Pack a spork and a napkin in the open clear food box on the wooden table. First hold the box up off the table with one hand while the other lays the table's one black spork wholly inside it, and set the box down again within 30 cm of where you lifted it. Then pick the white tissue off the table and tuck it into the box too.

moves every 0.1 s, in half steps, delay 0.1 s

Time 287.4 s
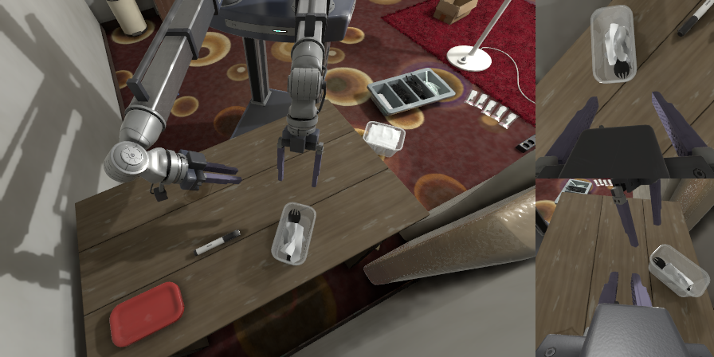C560 R472636328568568526538498407018e432593336 L509650330494590457404507528080e516593381

hold
hold
L500498500
hold
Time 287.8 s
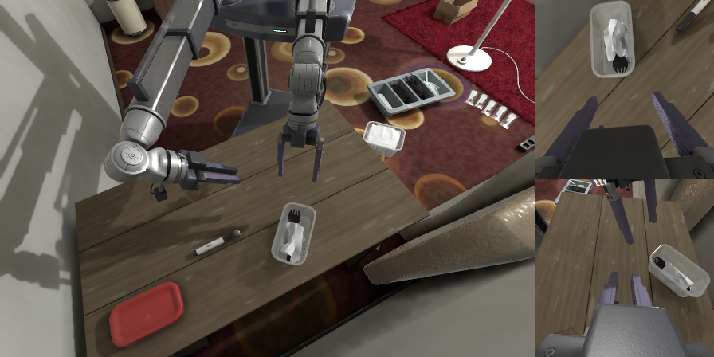C560 R472636328568568526538498407018e432593336 L509649332494590456404507528080e517593385

hold
hold
hold
hold
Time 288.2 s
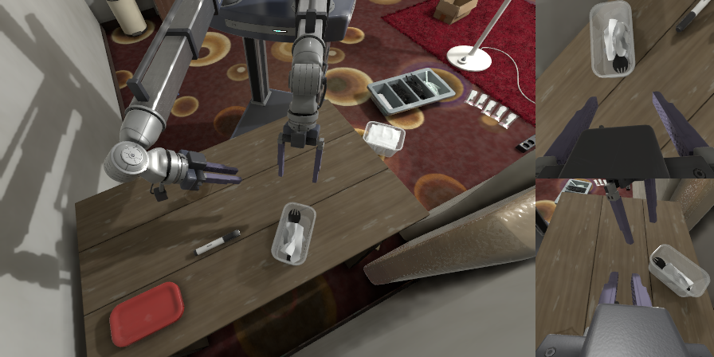C560 R472636328568568526538498407018e432593336 L510649332494590457404507528080e517593384

hold
hold
hold
hold
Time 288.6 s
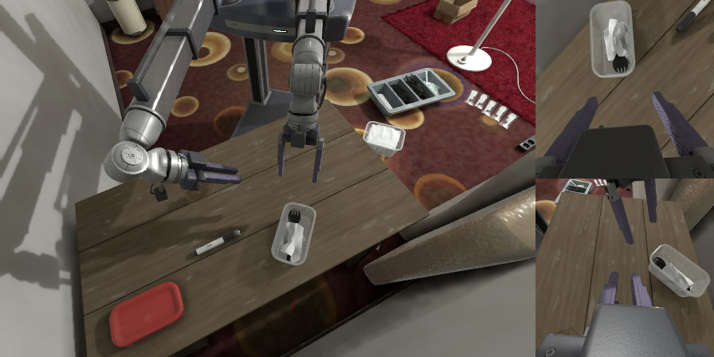C560 R472636328568568526538498407018e432593336 L510649332494590457404507528080e517593384

done
